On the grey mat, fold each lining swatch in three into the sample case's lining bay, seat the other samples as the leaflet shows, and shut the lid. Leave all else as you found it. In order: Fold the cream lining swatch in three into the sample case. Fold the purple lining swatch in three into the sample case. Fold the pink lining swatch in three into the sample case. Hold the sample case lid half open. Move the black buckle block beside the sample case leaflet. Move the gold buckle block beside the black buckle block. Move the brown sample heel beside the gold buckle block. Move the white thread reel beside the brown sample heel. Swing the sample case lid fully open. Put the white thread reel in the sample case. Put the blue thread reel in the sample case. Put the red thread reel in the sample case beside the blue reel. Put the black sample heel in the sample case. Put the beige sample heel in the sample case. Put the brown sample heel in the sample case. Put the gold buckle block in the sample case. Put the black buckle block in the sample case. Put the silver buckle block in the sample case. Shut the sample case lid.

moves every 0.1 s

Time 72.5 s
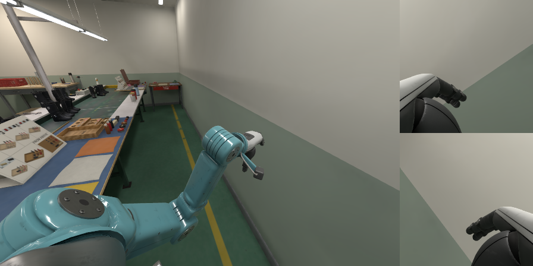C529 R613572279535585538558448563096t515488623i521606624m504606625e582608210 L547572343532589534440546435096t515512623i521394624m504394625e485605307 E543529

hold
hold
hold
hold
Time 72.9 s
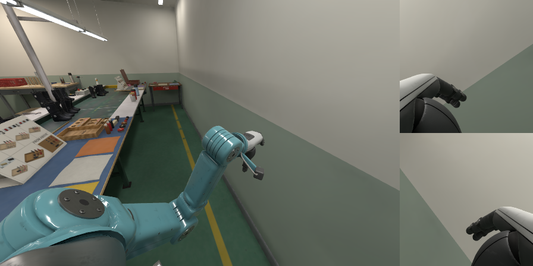C529 R613572279536585539558448562096t515488623i521606624m504606625e582608210 L547572343532589534440547435096t515512623i521394624m504394625e485605307 E543529

hold
E510498
E529493
E546489
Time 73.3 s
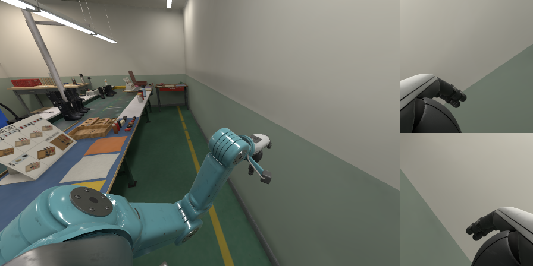C528 R616573271538585536562448558096t515488623i521606624m504606625e581608205 L555572340534589531436547439096t515512623i521394624m504394625e490605308 E547528

E545489
hold
hold
hold
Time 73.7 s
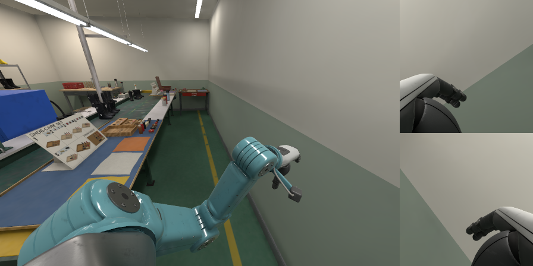C526 R621573255542585531569448550096t515488623i521606624m504606625e577609195 L569573332538589527428547448096t515512623i521394624m504394625e501606309 E554526

hold
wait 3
B501500502
B505502511
B510504523
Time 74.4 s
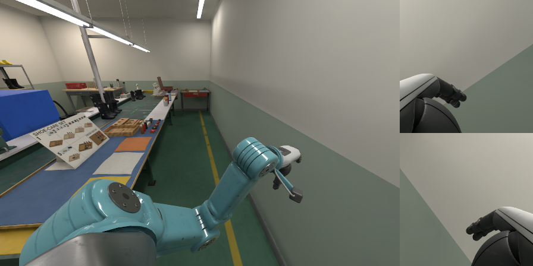C526 R621573255543585531569447550096t515488623i521606624m504606625e577609195 L569573332538588527428547448096t515512623i521394624m504394625e501606309 E554526

B516506536
B522508548
B526509557
B529511565
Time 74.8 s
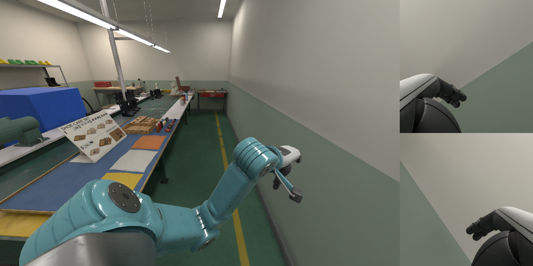C526 R621574255542585531569448550096t515488623i521606624m504606625e577609195 L569573332538588527428547448096t515512623i521394624m504394625e501606309 E554526

B532512570
B533513573
B533513573
B532513571
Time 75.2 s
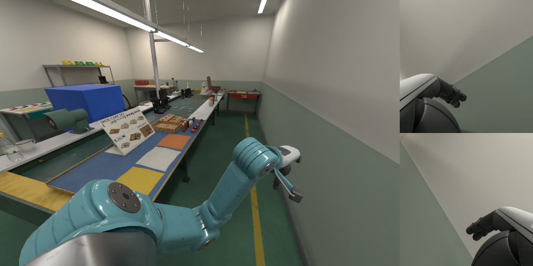C526 R621574255542585531569448550096t515488623i521606624m504606625e577609194 L569573332538589527428547448096t515512623i521394624m504394625e501606309 E554526

B530512567
B527510561
B524508553
B519507543
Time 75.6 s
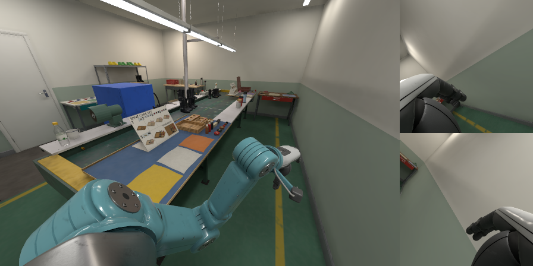C526 R621574255542585530569448550096t515488623i521606624m504606625e577609194 L569573332538589527428546448096t515512623i521394624m504394625e501606309 E554526

B514505531
B508503518
B503501506
B505500502
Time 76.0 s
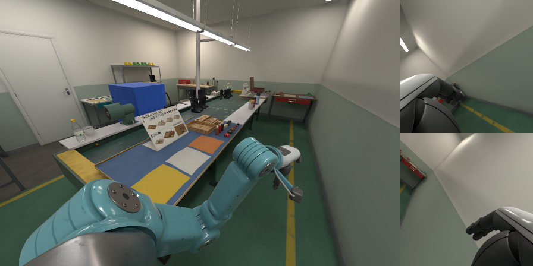C526 R621574255542585530569448550096t515488623i521606624m504606625e577609194 L569573332538589527428546448096t515512623i521394624m504394625e501606309 E554526

B513499505
B522498510
B531498514
B538499518
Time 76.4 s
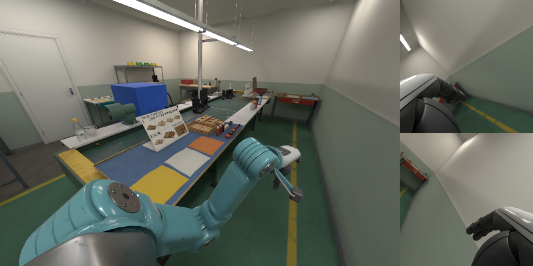C526 R621573255543585531569447550096t515488623i521606624m504606625e577609195 L569573332538588527428547448096t515512623i521394624m504394625e501606309 E554526

B545499521
B551498524
B556498526
B560498528
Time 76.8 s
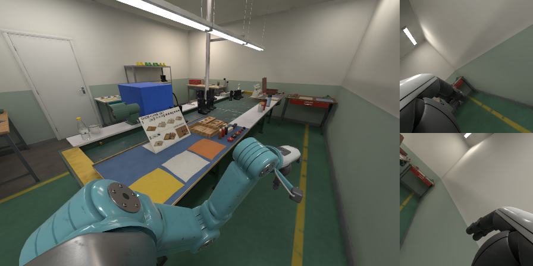C526 R621573255543585531569448550096t515488623i521606624m504606625e577609195 L569573332538588527428547448096t515512623i521394624m504394625e501606309 E554526

B564498530
B567498531
B568498532
B568498532
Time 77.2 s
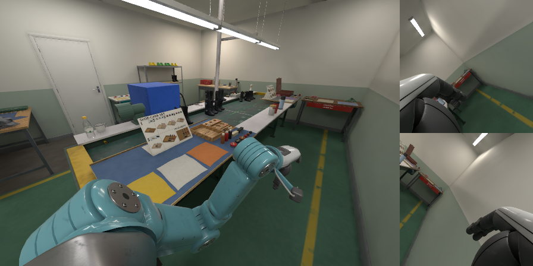C526 R621574255542585531569448550096t515488623i521606624m504606625e577609194 L569573332538589527428547448096t515512623i521394624m504394625e501606309 E554526

B568498532
B566498531
B564498530
B560498528
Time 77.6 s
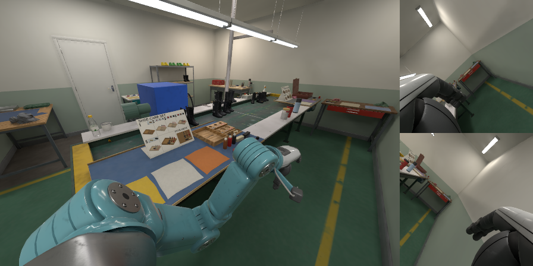C526 R621574255542585531569448550096t515488623i521606624m504606625e577609194 L569573332538589527428546448096t515512623i521394624m504394625e501606309 E554526

B555498526
B550498523
B544498521
B538498518
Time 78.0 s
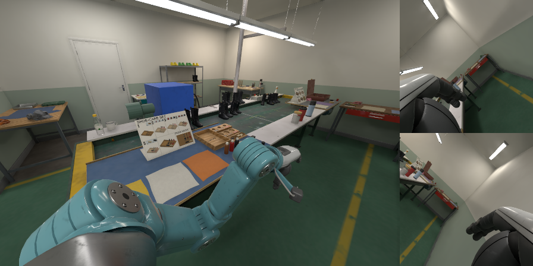C526 R621574255542585531569448550096t515488623i521606624m504606625e577609194 L569573332538589527428546448096t515512623i521394624m504394625e501606309 E554526

B530499514
B522499510
B514499506
hold
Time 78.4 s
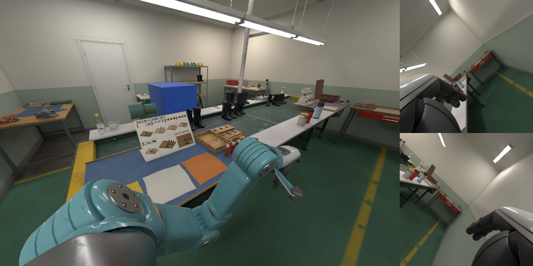C526 R621574255542585531569448550096t515488623i521606624m504606625e577609194 L569573332538589527428546448096t515512623i521394624m504394625e501606309 E554526

B502500501
B504500500
B509500500
B513500500
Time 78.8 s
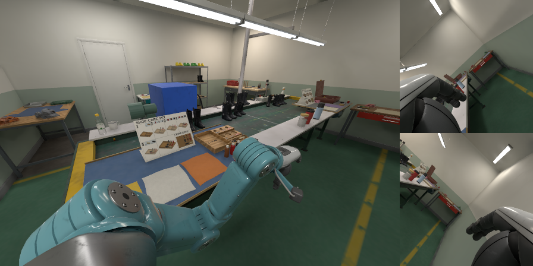C526 R621573255543585531569447550096t515488623i521606624m504606625e578609195 L569573332538588527428547448096t515512623i521394624m504394625e501606309 E554526

B516500500
B520500500
B524500500
B527500500
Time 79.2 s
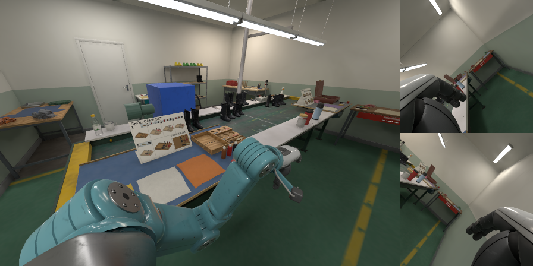C526 R621573255543585531569447550096t515488623i521606624m504606625e578609195 L569573332538588527428547448096t515512623i521394624m504394625e501606309 E554526

B530500500
B533500500
B536500500
B539500501
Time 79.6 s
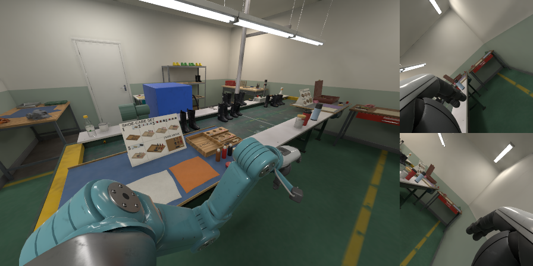C526 R621573255543585531569448550096t515488623i521606624m504606625e577609195 L569573332538588527428547448096t515512623i521394624m504394625e501606309 E554526

B543500501
B546500500
B548500500
B551500500
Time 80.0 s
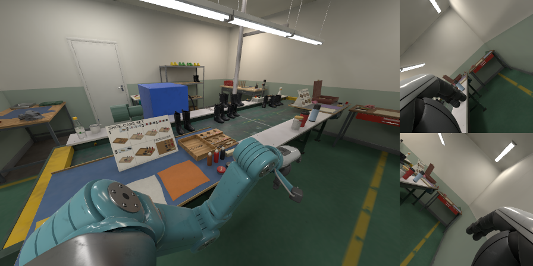C526 R621573255542585531569448550096t515488623i521606624m504606625e577609194 L569573332538589527428547448096t515512623i521394624m504394625e501606309 E554526

B554500500
B556500500
B558500500
B561500500
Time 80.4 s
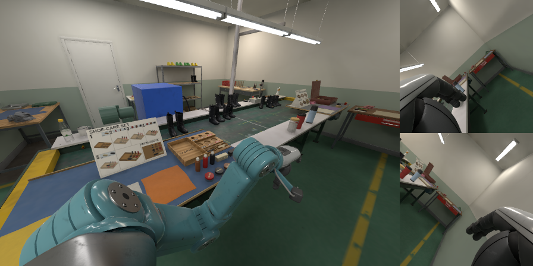C526 R621573255542585531569448550096t515488623i521606624m504606625e577609194 L569573332538589527428547448096t515512623i521394624m504394625e501606309 E554526

B563500501
B565500501
B566500500
B568500500
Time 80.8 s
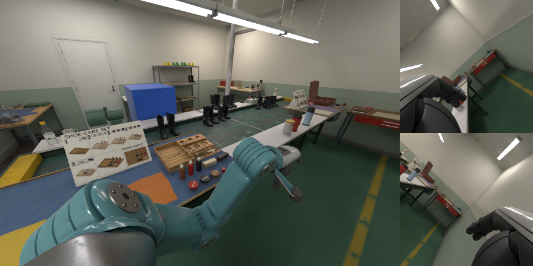C526 R621573255542585531569448550096t515488623i521606624m504606625e577609194 L569573332538589527428547448096t515512623i521394624m504394625e501606309 E554526

B569500500
B571500500
B572500500
B573500501
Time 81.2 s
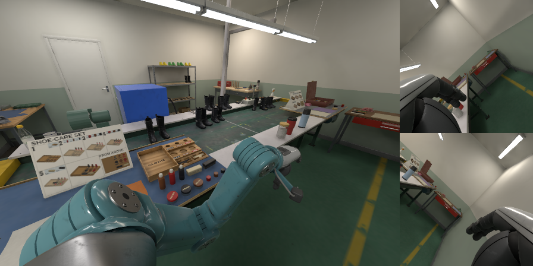C526 R621573255542585531569448550096t515488623i521606624m504606625e577609195 L569573332538589527428547448096t515512623i521394624m504394625e501606309 E554526

B573500501
B573500500
B574500500
B574500500
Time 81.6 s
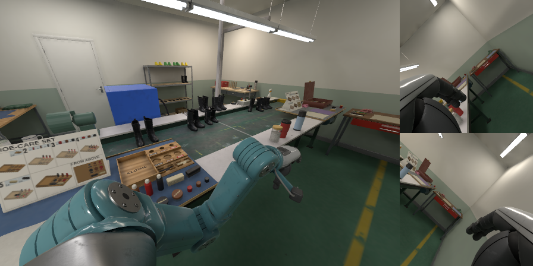C526 R621573255542585531569448550096t515488623i521606624m504606625e577609195 L569573332538588527428547448096t515512623i521394624m504394625e501606309 E554526

B574500500
B574500500
B574500501
B573500501
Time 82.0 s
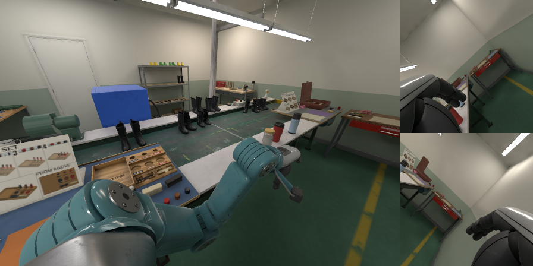C526 R621573255542585531569448550096t515488623i521606624m504606625e577609195 L569573332538589527428547448096t515512623i521394624m504394625e501606309 E554526

B573500500
B572500500
B570500500
B569500500
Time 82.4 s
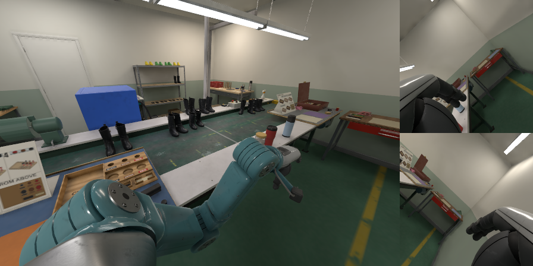C526 R621574255542585531569448550096t515488623i521606624m504606625e577609194 L569573332538589527428546448096t515512623i521394624m504394625e501606309 E554526

B568500500
B566500501
B564500501
B562500500
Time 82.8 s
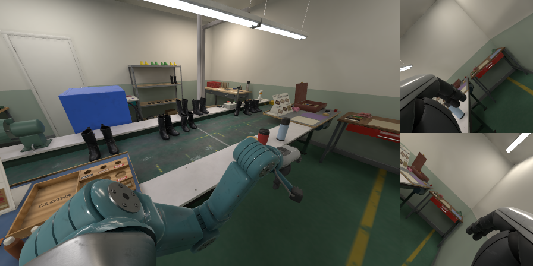C526 R621574255542585531569448550096t515488623i521606624m504606625e577609194 L569573332538589527428546448096t515512623i521394624m504394625e501606309 E554526

B560500500
B558500500
B556500500
B554500500
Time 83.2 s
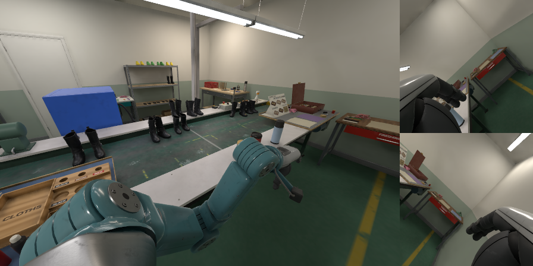C526 R621574255542585531569448550096t515488623i521606624m504606625e577609194 L569573332538589527428546448096t515512623i521394624m504394625e501606309 E554526

B551500500
B548500501
B545500501
B542500500
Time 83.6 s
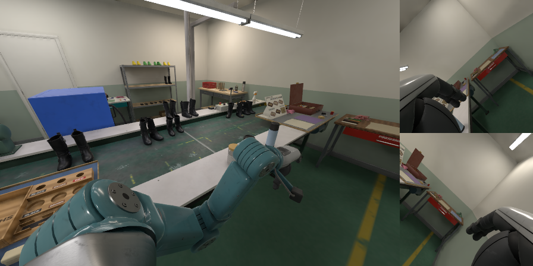C526 R621574255542585531569448550096t515488623i521606624m504606625e577609194 L569573332538589527428546448096t515512623i521394624m504394625e501606309 E554526

B539500500
B535500500
B532500500
B529500500
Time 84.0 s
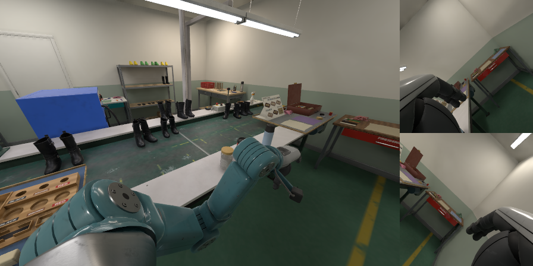C526 R621574255542585531569448550096t515488623i521606624m504606625e577609194 L569573332538589527428546448096t515512623i521394624m504394625e501606309 E554526

B526500500
B523500500
B519500500
B515500500
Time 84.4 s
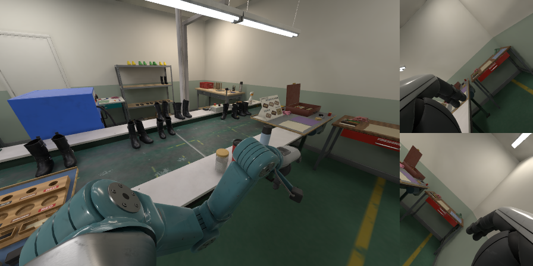C526 R621574255542585531569448550096t515488623i521606624m504606625e577609194 L569573332538589527428546448096t515512623i521394624m504394625e501606309 E554526

B511500500
B508500500
B504500500
B502500500
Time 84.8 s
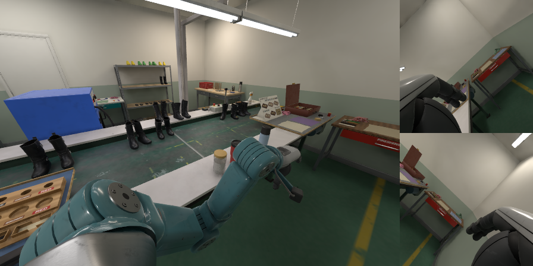C526 R621574255542585531569448550096t515488623i521606624m504606625e577609194 L569573332538589527428546448096t515512623i521394624m504394625e501606309 E554526

B503500500
B507500500
B511500500
B515500500
